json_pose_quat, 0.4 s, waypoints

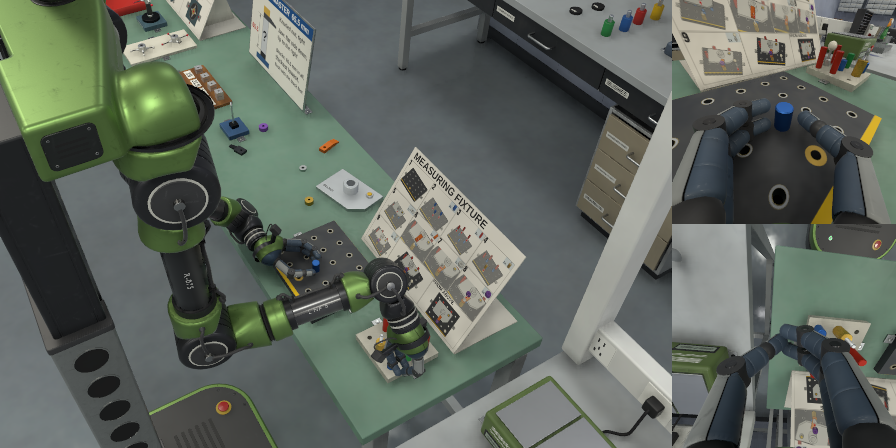R 424 -361 152, 0 0 -100, -20 98 0, 0, tips 0 -5 145, 12 4 146, -12 4 146. L 440 63 39, 69 -69 -21, -71 -71 1, 29, tips 0 24 146, 12 -23 146, -12 -22 145. Base. Camera -75 -942 1367, 35 60 -72, 86 -50 0
{"right": {"position": [0.424, -0.361, 0.152], "rotation": [0.001, -0.101, 0.995, 0.001], "gripper": 0.000, "thumb": [0.000, -0.005, 0.145], "index": [0.012, 0.004, 0.146], "middle": [-0.012, 0.004, 0.146]}, "left": {"position": [0.440, 0.063, 0.039], "rotation": [0.245, 0.721, -0.295, 0.577], "gripper": 0.029, "thumb": [0.000, 0.024, 0.146], "index": [0.012, -0.023, 0.146], "middle": [-0.012, -0.022, 0.145]}, "base": [0.000, 0.000, 0.000]}

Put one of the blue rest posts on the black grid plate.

{"right": {"thumb": [0.000, -0.003, 0.145], "index": [0.012, 0.002, 0.146], "middle": [-0.012, 0.001, 0.145]}, "left": {"position": [0.440, 0.063, 0.049], "rotation": [0.244, 0.720, -0.295, 0.578], "gripper": 0.035, "thumb": [0.000, 0.025, 0.146], "index": [0.012, -0.024, 0.146], "middle": [-0.012, -0.030, 0.147]}}
